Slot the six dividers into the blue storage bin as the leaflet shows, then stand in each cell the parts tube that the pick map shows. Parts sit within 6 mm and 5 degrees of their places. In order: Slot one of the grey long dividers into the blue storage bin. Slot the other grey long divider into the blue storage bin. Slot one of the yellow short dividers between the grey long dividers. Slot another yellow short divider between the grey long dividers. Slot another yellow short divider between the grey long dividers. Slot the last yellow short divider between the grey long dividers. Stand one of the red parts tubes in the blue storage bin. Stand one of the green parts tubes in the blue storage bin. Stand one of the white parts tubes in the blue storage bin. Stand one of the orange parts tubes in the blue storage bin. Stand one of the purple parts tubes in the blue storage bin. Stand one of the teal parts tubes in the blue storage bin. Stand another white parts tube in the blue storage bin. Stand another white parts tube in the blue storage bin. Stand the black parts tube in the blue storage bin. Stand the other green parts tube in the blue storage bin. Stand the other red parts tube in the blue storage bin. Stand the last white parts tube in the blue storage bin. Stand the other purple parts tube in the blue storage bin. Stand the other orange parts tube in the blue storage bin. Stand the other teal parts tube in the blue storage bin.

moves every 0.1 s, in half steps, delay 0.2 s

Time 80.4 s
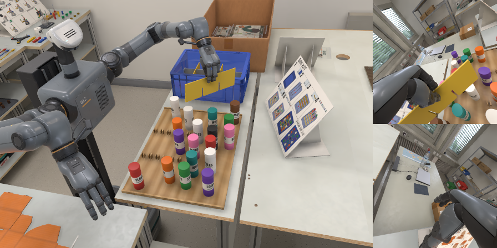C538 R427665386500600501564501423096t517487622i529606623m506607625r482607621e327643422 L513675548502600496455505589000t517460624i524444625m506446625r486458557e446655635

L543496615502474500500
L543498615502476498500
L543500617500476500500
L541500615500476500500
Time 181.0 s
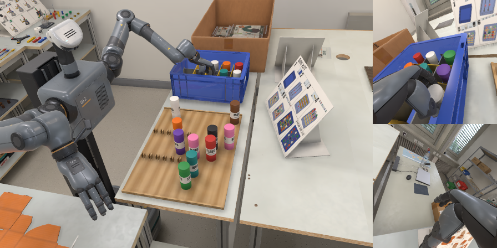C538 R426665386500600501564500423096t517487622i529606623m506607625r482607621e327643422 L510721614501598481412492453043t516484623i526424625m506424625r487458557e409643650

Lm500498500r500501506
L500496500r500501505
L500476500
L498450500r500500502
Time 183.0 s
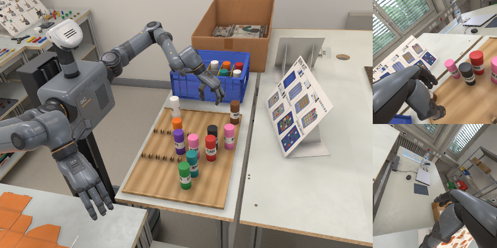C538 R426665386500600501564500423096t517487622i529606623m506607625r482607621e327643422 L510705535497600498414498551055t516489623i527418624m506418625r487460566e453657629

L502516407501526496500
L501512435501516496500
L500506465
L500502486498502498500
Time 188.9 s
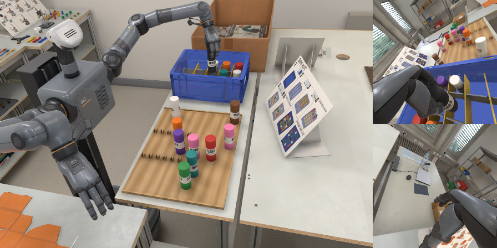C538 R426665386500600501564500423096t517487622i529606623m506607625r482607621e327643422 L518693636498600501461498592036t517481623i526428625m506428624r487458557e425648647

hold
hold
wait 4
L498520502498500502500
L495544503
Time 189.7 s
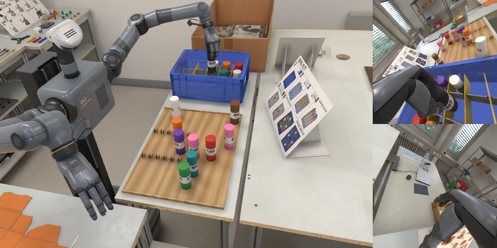C538 R426665386500600501564500423096t517487622i529606623m506607625r482607621e327643422 L518693636498600502461498592036t517481623i526428625m506428624r487458557e425648647

L495564503498500502500
L498572502
L500576500
L500574500
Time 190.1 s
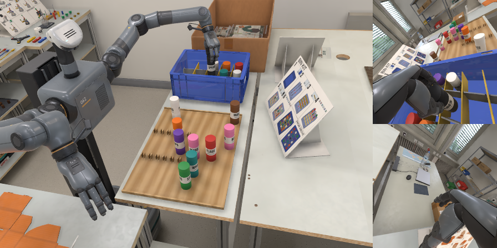C538 R426665386500600501564500423096t517487622i529606623m506607625r482607621e327643422 L517704636497600500461499592036t517481623i526428625m506428624r487458557e426649647

L500562500
L500544500
L500522500
hold
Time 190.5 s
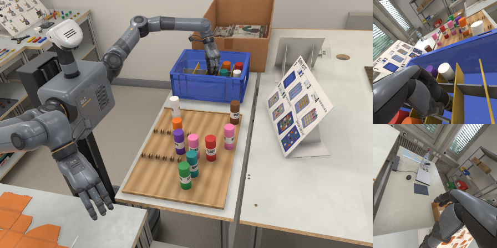C538 R427665386500600501564500423096t517487622i529606623m506607625r482607621e327643422 L516717636497600500461499592036t517481623i526428625m506428624r487458557e427651647

L498500500
hold
Lt502485497i499508498m500507498r500499500
Lt501495499i500503499m500502499r500499500
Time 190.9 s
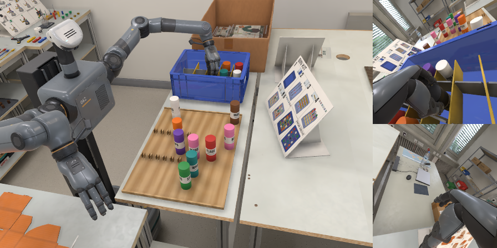C538 R426665386500600501564500423096t517487622i529606623m506607625r482607621e327643422 L516720636497600499461499592036t517481623i526428625m506428624r487458557e427652647

Lt500501500i500499500m500499500r500501500
Lt500501500i500499500m500499500r500501500
Lt500501500i500498500m500498500
Lt500502500i500498500m500498500
Lt500505500i501494500m500494500r500500502
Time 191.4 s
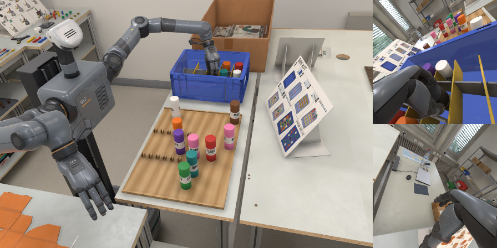C538 R426665386500600501564500423096t517487622i529606623m506607625r482607621e327643422 L516720636497600500461499592041t517483624i526426625m506426625r487458557e427652647

Lt500506500i501493500m500492500r500501505
Lt500504500m500494500r500501505
Lr500501506
L500496500r500501505
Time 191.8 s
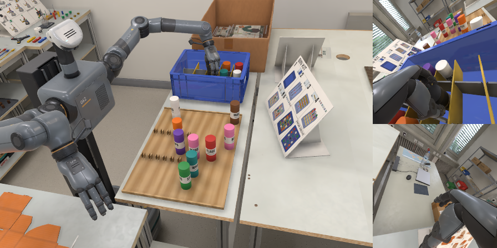C538 R426665386500600501564500423096t517487622i529606623m506607625r482607621e327643422 L516720636497600500461499592052t517488624i527419625m506419625r487459560e427652647

L500476500r500500504
L498450500r500500502
L496420489r500500501
L492400474
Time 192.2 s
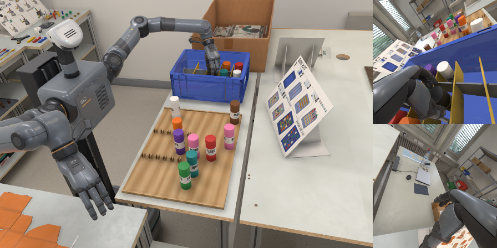C538 R427665386500600501564500423096t517487622i529606623m506607625r482607621e327643422 L516715636497600500461499592055t516489624i527418624m506418625r487460566e426651647

L486404441500502502500
L481422408
L479446387
L477466376502500500500
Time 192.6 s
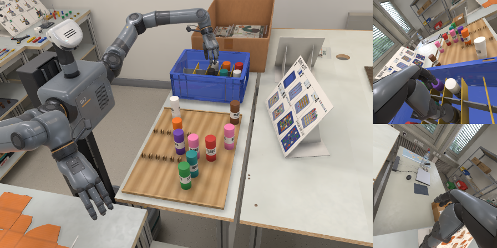C538 R426665386500600501564500423096t517487622i529606623m506607625r482607621e327643422 L514696624496600500462499592055t516489624i527418624m506418625r487460566e422646648

L474484370502502500500
L474494370502502500500
L476502370
L476506370500500500500
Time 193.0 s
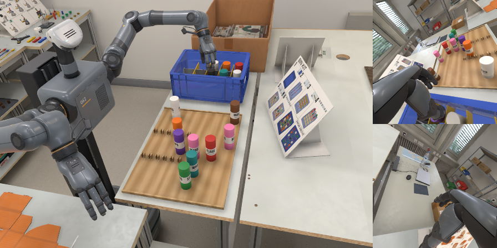C538 R426665386500600501564500423096t517487622i529606623m506607625r482607621e327643422 L508691596497600502462496593055t516489624i527418624m506418625r487460566e420645648

L476510368502502502500
L476514370
L476518370502500500500
L476518370e566526469
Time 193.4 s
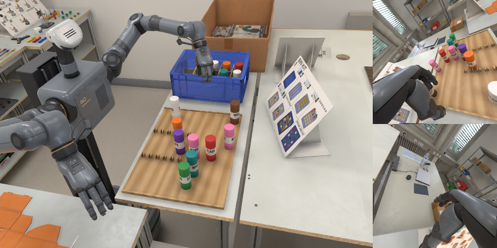C538 R426665386500600501564500423096t517487622i529606623m506607625r482607621e327643422 L502693568496600504463495593055t516489624i527418624m506418625r487460566e429649645

L474518370500502500500e572526458
L473518372502502500500e576530448
L475520372e578532436
L477520372502500500500e576530426
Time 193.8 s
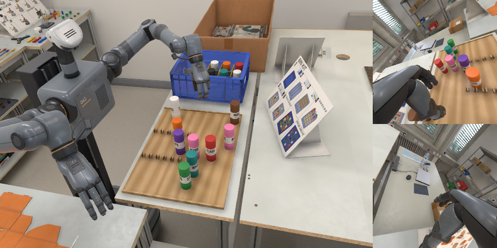C538 R426665386500600501564500423096t517487622i529606623m506607625r482607621e327643422 L496697540496600506464493593055t516489624i527418624m506418625r487460566e445656636

L475520372502502500500e572526413
L476520370502502498500e565522404
L476520370502500498500e556520396
L476520370e548518386
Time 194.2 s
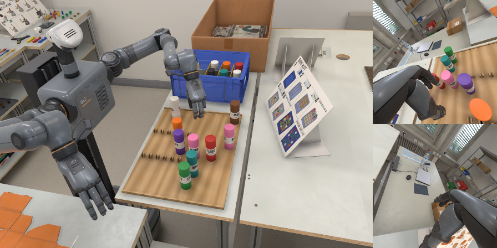C538 R427665386500600501564500423096t517487622i529606623m506607625r482607621e327643422 L491700512496600507465492593055t516489624i527418624m506418625r487460566e461661617

Re500500500 L475520372502500498500e536512384
L475520372e525508380
L477520374e513506378
L479518377500502500500
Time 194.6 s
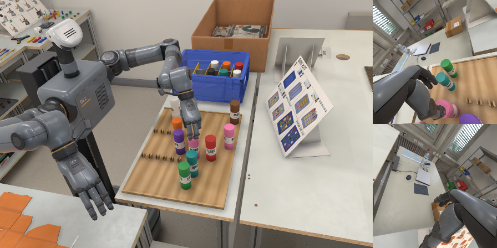C538 R426665386500600501564500423096t517487622i529606623m506607625r482607621e327643422 L485704487496600509465490593055t516489624i527418624m506418625r487460566e468663598

L481518395
L486514418500500498500
L493508448
L497504471
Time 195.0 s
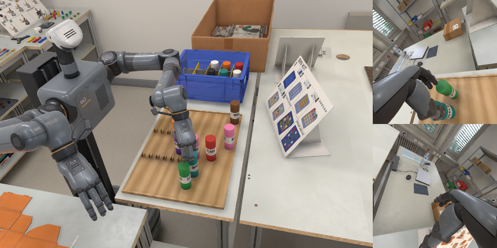C538 R426665386500600501564500423096t517487622i529606623m506607625r482607621e327643422 L480708460496599510466489593055t516489624i527418624m506418625r487460566e468665569

L502504488
hold
hold
L500500500
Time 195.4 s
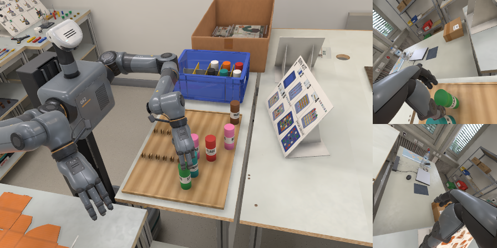C538 R426665386500600501564500423096t517487622i529606623m506607625r482607621e327643422 L479708456496599510466490593055t516489624i527418624m506418625r487460566e467665564

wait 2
L502512500
L504526501
L504536501
L502540500
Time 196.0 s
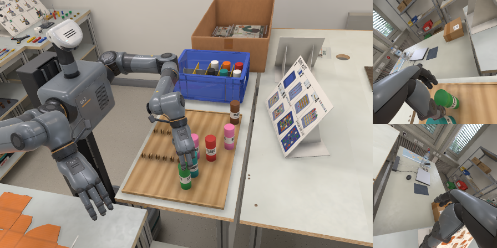C538 R426665386500600501564500423096t517487622i529606623m506607625r482607621e327643422 L480710456497599510465490593055t516489624i527418624m506418625r487460566e467667564

L502534500e502510502
L500526500
L500512500
hold
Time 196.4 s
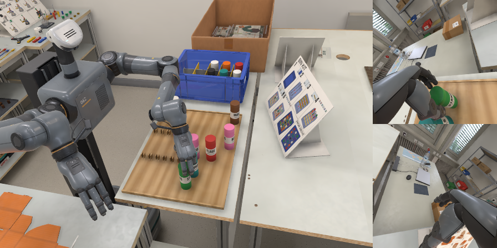C538 R427665386500600501564500423096t517487622i529606623m506607625r482607621e327643422 L480718456496599510466490593055t516489624i527418624m506418625r487460566e467669565

hold
Lt500497500i500503500m500503500
Lt500495500i500505500m500505500
Lt500495500i500505500m500505500
Lt500496500i500505500m500505500
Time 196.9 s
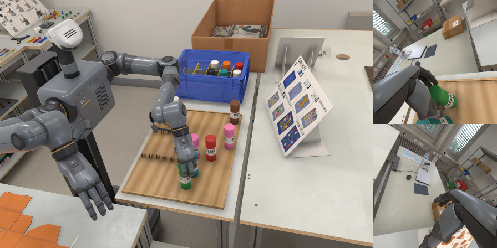C538 R426665386500600501564500423096t517487622i529606623m506607625r482607621e327643422 L480719456496599510466490593052t516488624i527420624m506419625r487460566e467670565

Lt500496500i500505500m500505500
Lt500496500i500505500m500505500
Lt500501500i500501500m500505500
Lt501496500i500501500m500501500
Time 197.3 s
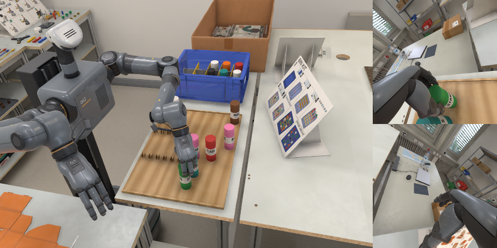C538 R426665386500600501564500423096t517487622i529606623m506607625r482607621e327643422 L480719456496599510466490593041t516483624i526426625m506426625r487460566e467670565

Lt501488498i500504499m500504498r500500498
Lt501480496i499508498m500507497r500500497
L500496502t501486498i500506499m500506498r500500497
L500476500t501488498r500500497
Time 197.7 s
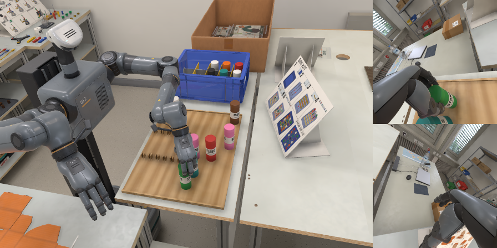C538 R426665386500600501564500423096t517487622i529606623m506607625r482607621e327643422 L480719456496599510466490593038t517481623i526426624m506427624r487460565e467670565

L500448500r500500497
L498414500i499507499r500500497
L496392501
L495380503t501487498r500499497e491440490
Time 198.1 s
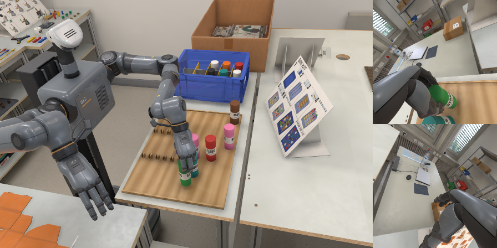C538 R427665386500600501564500423096t517487622i529606623m506607625r482607621e327643422 L480708456496599510465490593038t516481623i526426624m506427624r487460561e467665564

L497384516t502486498m500507498e492440499
L499404553500500502500t502484497i499508499m500508498r500499498e503458539
L502432592500502502500t502482496i499509498m500509497r500499498e513478579
L506458617e513494602
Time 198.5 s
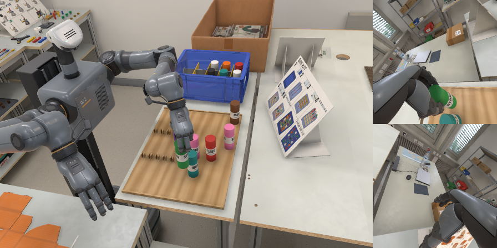C538 R426665385500600501564501423096t517487622i529606623m506607625r482607621e327643422 L480685461497599510465490593038t517481623i526426625m506427624r487459558e466654567

L507474627t502481496i499512498m500511497r500499499e505498611
L505482625502502502500e494498615
L503486622e487504609
L503490622e477504608
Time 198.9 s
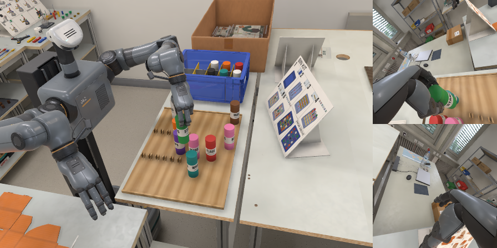C538 R427665386500600501564501423096t517487622i529606623m506607625r482607621e327643422 L481677487497600509466490594037t517481623i526427625m506428624r486458556e467653591

L503492622502502502500
L503494626
L505494627502502502500
L505496627
